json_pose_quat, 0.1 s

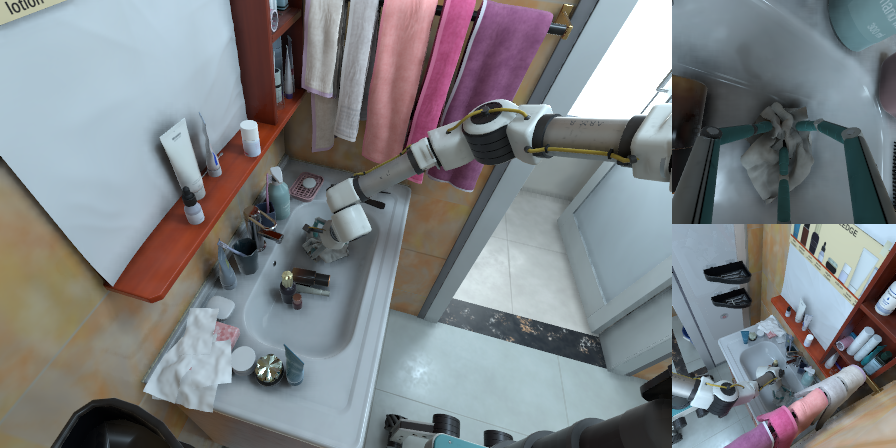R 634 -448 30, 37 -38 -85, -31 -91 27, 42, tips 0 -27 199, 24 13 199, -24 13 199. Base. Camera 453 211 895, 13 -65 -75, -96 -27 6
{"arm": {"position": [0.634, -0.448, 0.030], "rotation": [0.169, 0.953, -0.125, 0.218], "gripper": 0.042, "thumb": [0.000, -0.027, 0.199], "index": [0.024, 0.013, 0.199], "middle": [-0.024, 0.013, 0.199]}, "base": [0.000, 0.000, 0.000]}

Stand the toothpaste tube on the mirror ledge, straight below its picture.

{"arm": {"position": [0.630, -0.445, 0.042], "gripper": 0.036, "thumb": [0.000, -0.024, 0.198], "index": [0.020, 0.012, 0.198], "middle": [-0.020, 0.011, 0.198]}}
